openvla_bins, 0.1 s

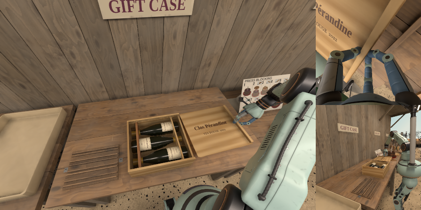R 493 105 758, -43 67 61, 87 13 47, 8, tips 0 -25 146, 5 3 145, -5 2 145. Base. Camera 1563, 0 -66 -75

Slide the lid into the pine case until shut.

126 129 128 128 130 126 35 128 128 128 128 128 128 128 128 128 128 128 128
